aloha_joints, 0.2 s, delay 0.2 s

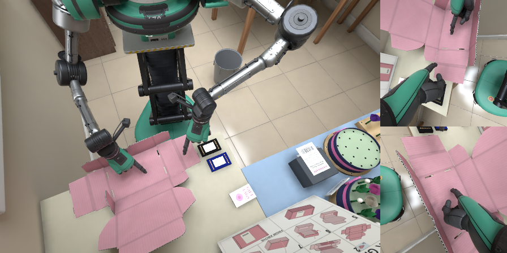R joints 21 27 -24 94 35 -90 -19, 428 -208 791, -34 -32 -89, 64 61 -46, 0, tips 30 83 87, 27 145 94, 5 41 64, -10 38 58, -24 37 55. L joints 87 41 -107 109 71 -65 43, 386 94 863, -41 23 -88, -76 45 47, 0, tips 30 -83 88, 27 -143 97, 5 -40 63, -9 -38 58, -21 -37 54. Torso joints 309. Base. Camera 715 7 1605, -43 8 -90, 17 99 1
[1.511, 0.709, -1.865, 1.894, 1.247, -1.130, 0.746, 0.00, 0.030, -0.083, 0.088, 0.027, -0.143, 0.097, 0.005, -0.040, 0.063, -0.009, -0.038, 0.058, -0.021, -0.037, 0.054, 0.365, 0.464, -0.424, 1.643, 0.606, -1.577, -0.338, 0.00, 0.030, 0.083, 0.087, 0.027, 0.145, 0.094, 0.005, 0.041, 0.064, -0.010, 0.038, 0.058, -0.024, 0.037, 0.055, 0.309, 0.000, 0.000, 0.000]

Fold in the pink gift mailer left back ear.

[1.458, 0.762, -1.864, 1.784, 1.218, -0.961, 0.519, 0.00, 0.030, -0.083, 0.087, 0.027, -0.143, 0.098, 0.005, -0.040, 0.063, -0.009, -0.038, 0.058, -0.021, -0.037, 0.054, 0.396, 0.449, -0.461, 1.590, 0.579, -1.616, -0.332, 0.00, 0.030, 0.083, 0.087, 0.025, 0.137, 0.103, 0.005, 0.040, 0.064, -0.010, 0.037, 0.059, -0.024, 0.037, 0.055, 0.309, 0.000, 0.000, -0.001]
